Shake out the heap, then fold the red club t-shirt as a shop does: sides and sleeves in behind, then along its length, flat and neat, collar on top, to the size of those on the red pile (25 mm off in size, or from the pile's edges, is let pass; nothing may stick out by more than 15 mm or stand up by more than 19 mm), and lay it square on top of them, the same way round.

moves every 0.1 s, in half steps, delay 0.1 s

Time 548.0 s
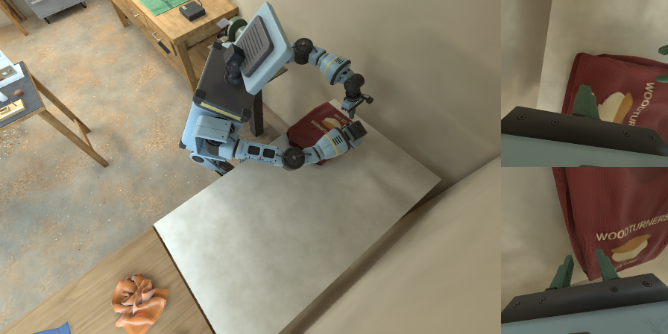C561 R602783435507592539433476570043e527738384 L616780469519597485422505438000e550717530

R500500500
hold
R501504502
R505506504
R506506508502500499500
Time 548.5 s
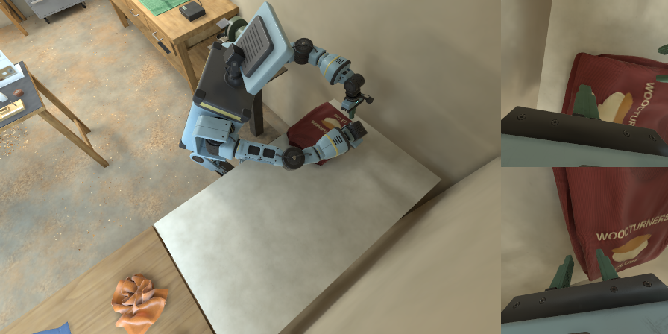C561 R602784435507592539433475570043e527738385 L616780469519597485422505438000e550717530

R506506508
R506508505
R506508505
R505508506
R504510505502500499500
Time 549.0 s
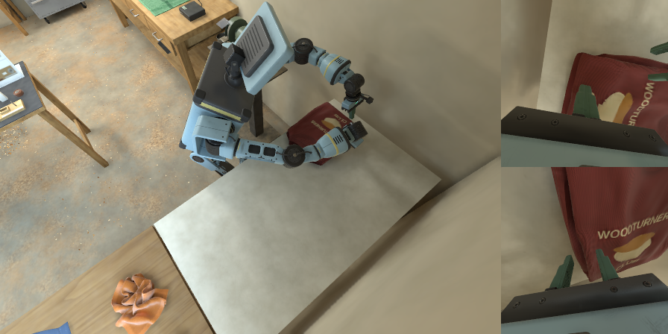C561 R604786437507592539433475570043e528739388 L616780469519597485422505438000e550717530

R505510504
R504510502
R501510502
R501512502
R501512502
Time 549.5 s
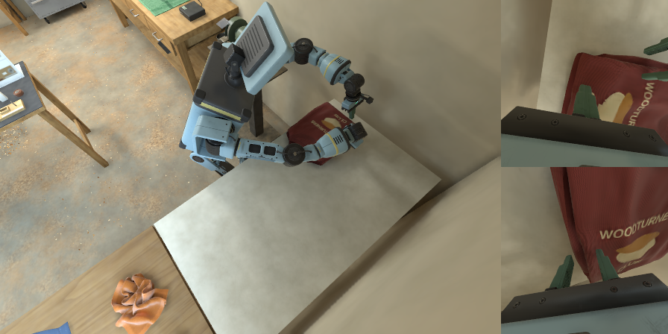C561 R605789438508591540433475570043e528740389 L616780469519597485422505438000e550717530

R501512502
R500512500
R500512500
R500512500
R500510503
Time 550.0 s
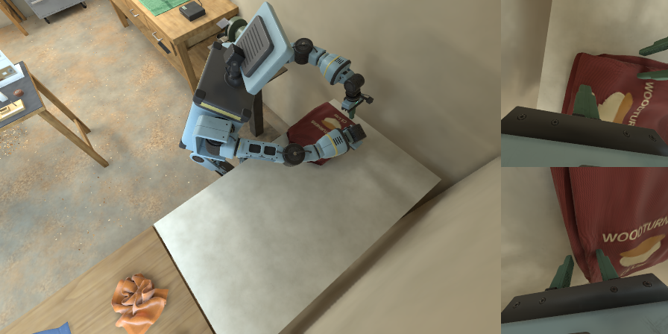C561 R605792438508591540433475570043e528741390 L616780469519597485422505438000e550717530

R501510502
R500512500
R500512500
R500500500
hold
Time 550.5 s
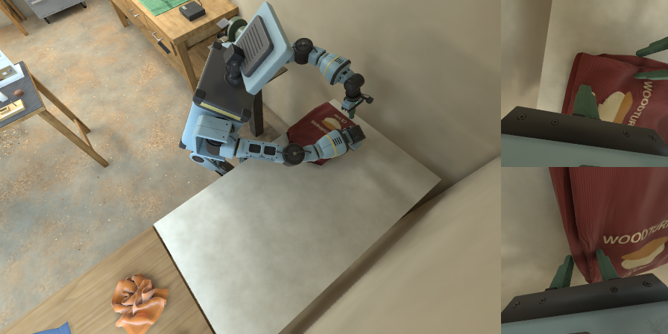C561 R605793439508591540433475570043e528741391 L616780469519597485422505438000e550717530

R502502499
hold
hold
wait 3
R500502500499500498497
hold
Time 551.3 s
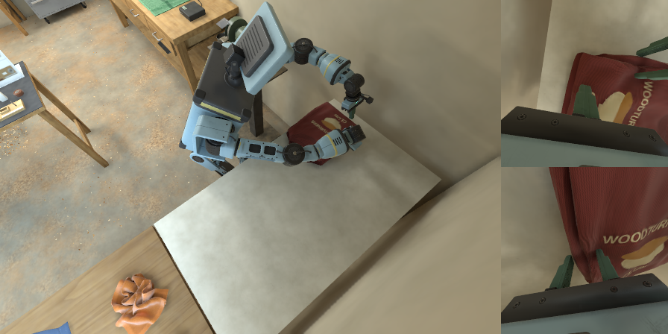C561 R605793439508591540433475570043e528742390 L616780469519597485422505438000e550717530

hold
R502502499500500500495
hold
hold
R502502499499500498495
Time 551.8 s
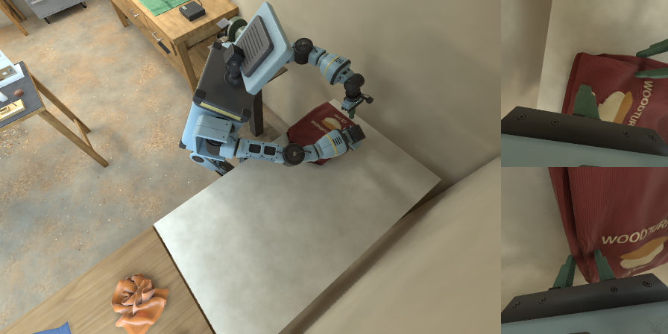C561 R605793439508591540433475570036e528742390 L616780469519597485422505438000e550717530

hold
hold
R500502500500500500496
hold
hold
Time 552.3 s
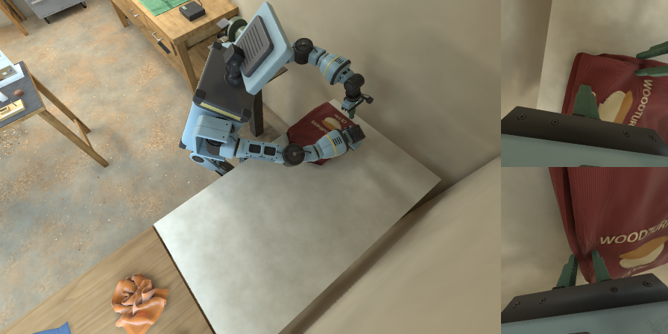C561 R605793439508591540433475570027e528742390 L616780469519597485422505438000e550717530

R500502500500500500496
hold
hold
hold
R500502500498500501495
hold
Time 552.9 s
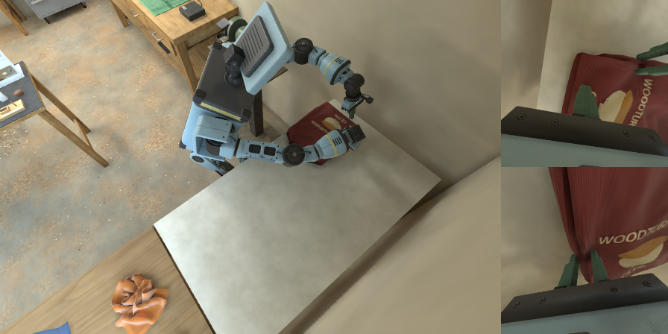C561 R605793439508591540433475570019e528741390 L616780469519597485422505438000e550717530

R500502503
hold
R500502500500500500496
hold
R500502500
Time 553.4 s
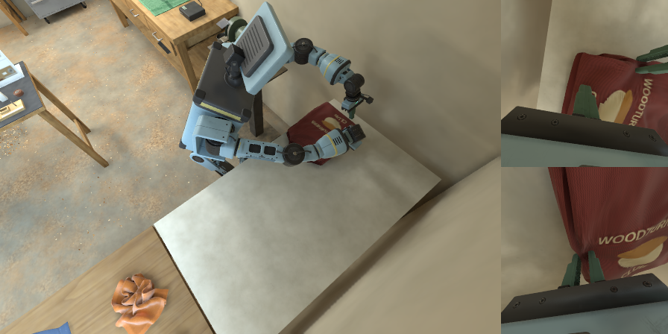C561 R605792439508591540433475570016e528741390 L616780469519597485422505438000e550717530

hold
hold
R500502503
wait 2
R500502500
hold
L500504500
L500508500
L500512500
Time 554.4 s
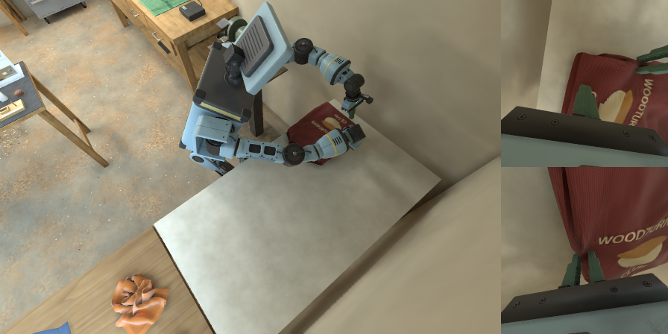C561 R605792439508591540433475570016e528741390 L616781469519597485422505438000e550718530

L501512502
L501512502
L503512500
L502512499
L500510500
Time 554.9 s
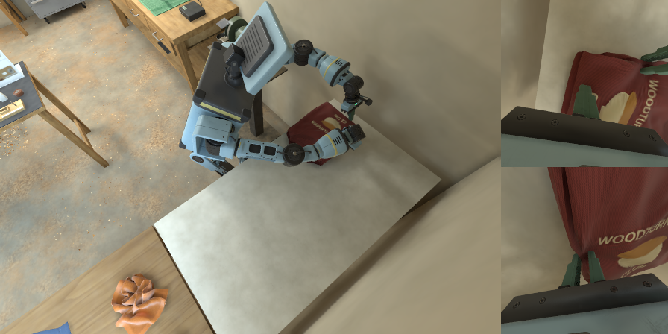C561 R605792439508591540433475570016e528741390 L616784469519597485422505438000e550720530

L500510500
L501512502
L501512502
L501512502
L502512499
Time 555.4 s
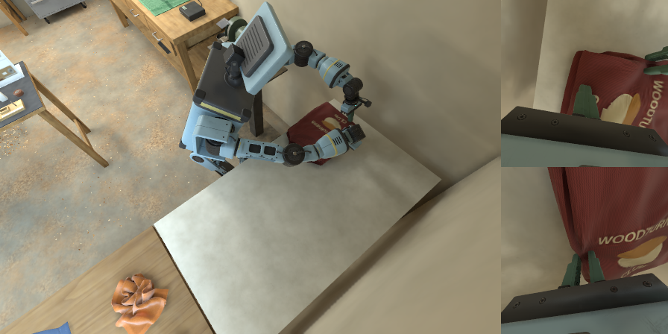C561 R605792439508591540433475570016e528741390 L616787469519597485422505438000e550721530

L502512499
L500510500
L501510502
L501512502
L500512500
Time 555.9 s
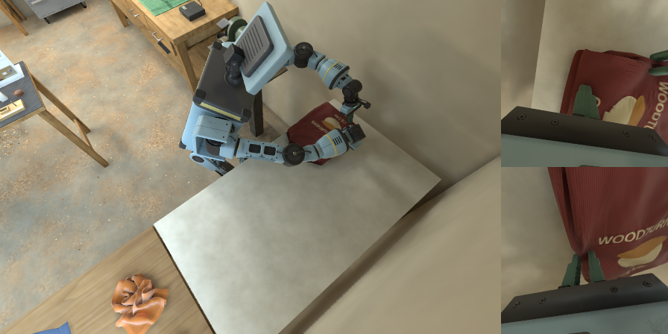C561 R605792439508591540433475570016e528741390 L617790469519597485422505438000e550723529

L500512500
L500512500
L500512500
L502512499
L503510500
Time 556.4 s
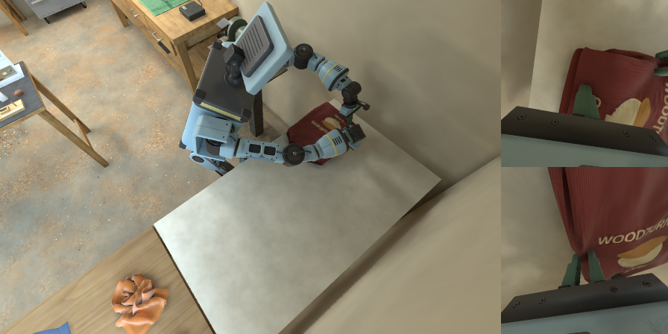C561 R605792439508591540433475570016e528741390 L617793469519597485422505438000e550725529

hold
R500500500 L500500500
hold
hold
hold
hold
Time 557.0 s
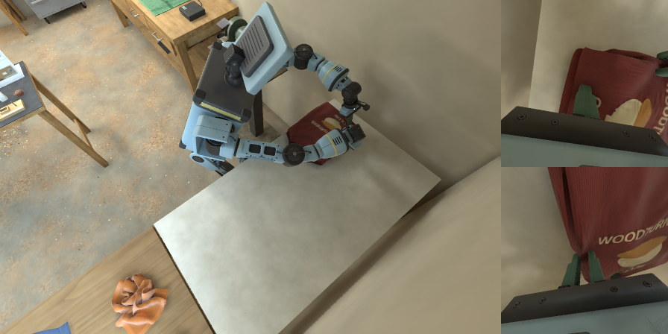C561 R605792439508591540433475570016e528741390 L617793469519597485422505438000e550725529

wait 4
L502502503
L505502504
L506502505
L505502504
L505502504
L505502504
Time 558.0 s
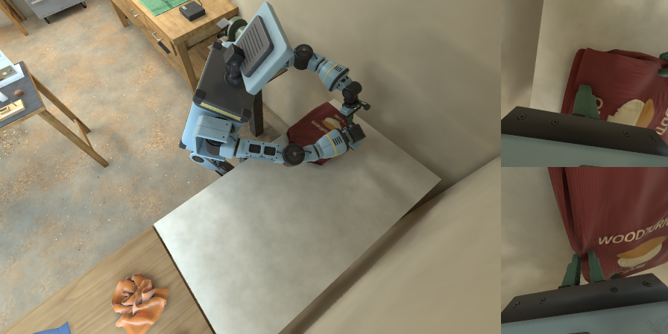C561 R605792439508591540433475570016e528741390 L618793470519597485422505438000e550725529

L505502504
L505502504
hold
hold
L500500500
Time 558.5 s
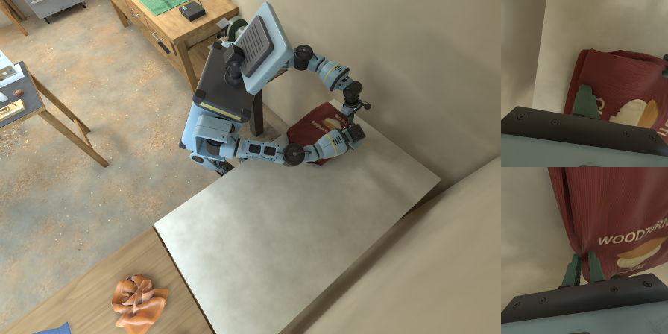C561 R605792439508591540433475570016e528741390 L619793471519597485422505438000e550726529

hold
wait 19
R504488495 L501490502499498498500
R503474488500500500505 L502476503499498498510
R499458476502500493500 L500464503500500500506
R492454463505502486507 L494462499498500501508
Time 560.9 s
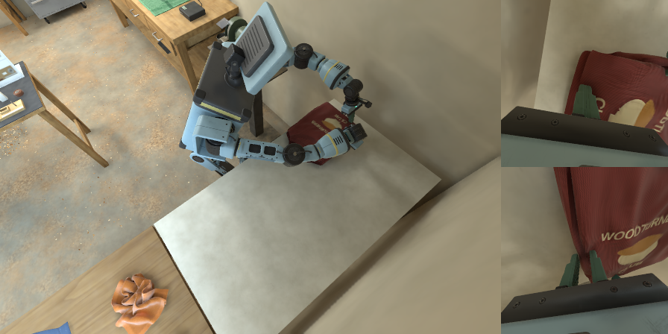C561 R605787436510591540432476570021e527740386 L619789472519597484423505437005e550723530

R485460451507504482500 L491466494498500501500
R479470446508502481506 L487474492501500502504
R473476445508502481500 L486480491501500502500
R471482445507502482507 L483484490500500503500
R469484446508502481500 L480490490
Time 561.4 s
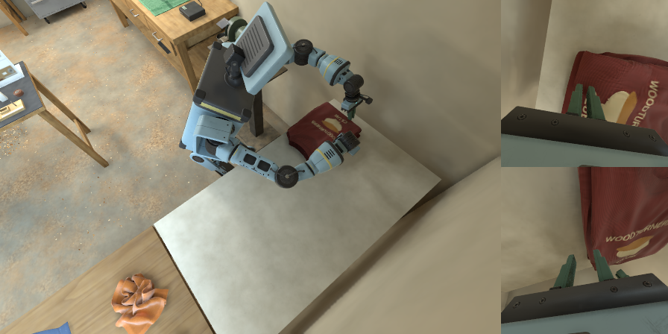C561 R599778420529584546431485571041e517744360 L615781469518597484423504437010e550720532

R466484445508504481504 L481494492500500503505
R465486447510504480500 L480498490
R466486448512506479505 L479500488500500503503e498490504
R465486447513506478500 L479502488
R465486447512506476504 L476502488
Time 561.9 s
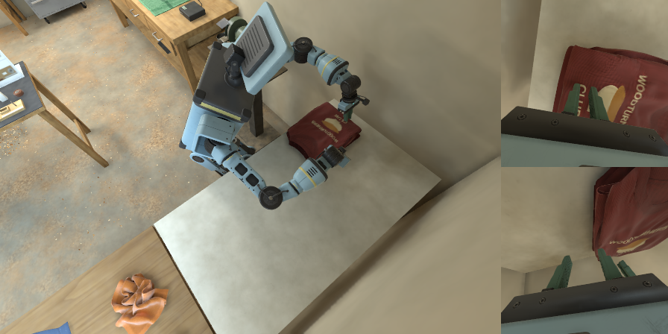C561 R590774406546573551432492573050e499749340 L610781467516597484423502437018e549718533

R465488447510506477500 L473504488500500503500
R464488449512506479504 L473504488500500503505
R463488448512506479500 L472504486500500503500
R464490449512504479500 L472506486500500503500
R470494457508504481500 L476506488
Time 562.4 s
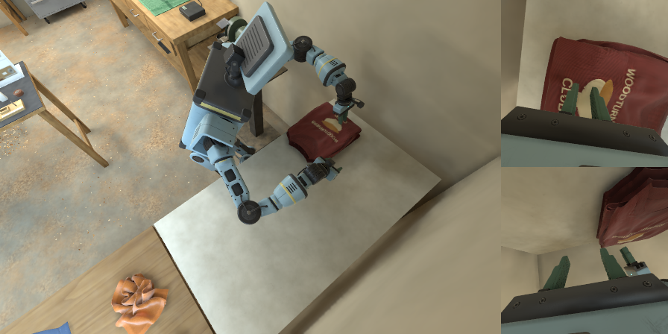C561 R580771391563556554436498577058e477750327 L602782463514598483423501437023e549717535

R480496470508504487500 L482506493
R491498484
R499500496502500499503
L500500500
hold
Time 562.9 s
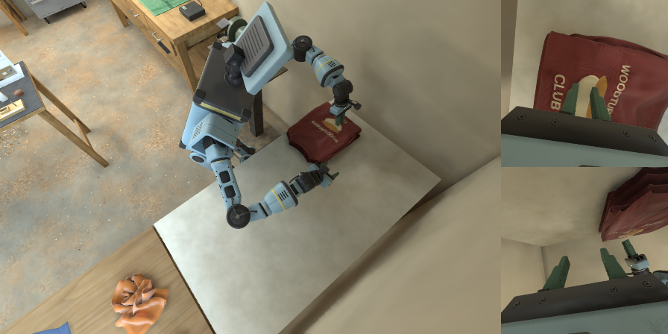C561 R578770387567550554437500578061e470750325 L600783462514598483423500437023e549717535

hold
hold
L500502500
L502508499
L502510499501500502500
L500512500
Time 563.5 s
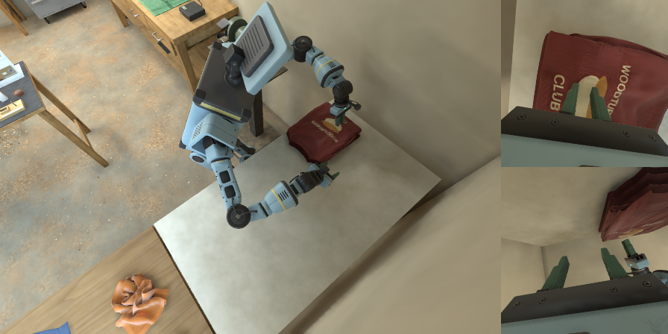C561 R578770387567550554437500578061e470750325 L600784462514598484423500437023e549718535

L499512498
L500512500
L502510499
L502510499
L500512500
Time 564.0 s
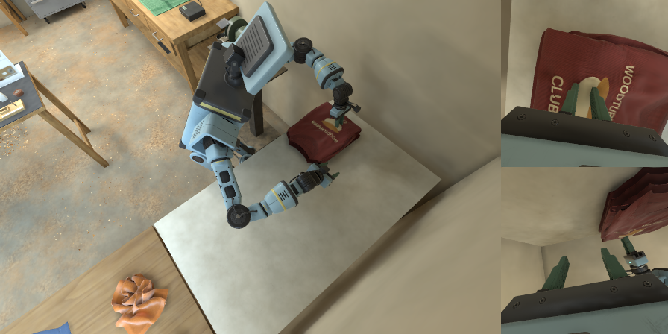C561 R578770387567550554437500578061e470750325 L600787462513598484423500437023e550720534

L500512500
L500512500e500500497
L499510498
L499510498
L500512500
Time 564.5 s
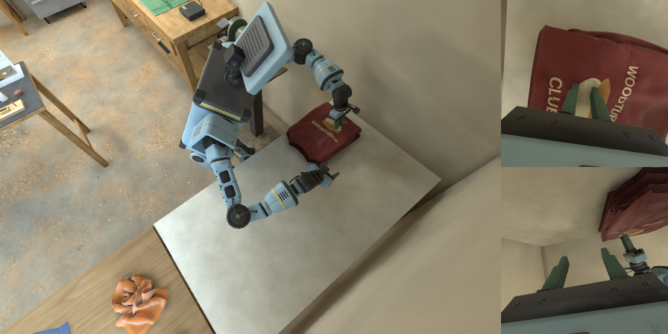C561 R578770387567550554437500578061e470750325 L600790462513598484423500437023e550721534

L502512499
L502512499500502500500
L500512500
L500512500
L500512500501500502500
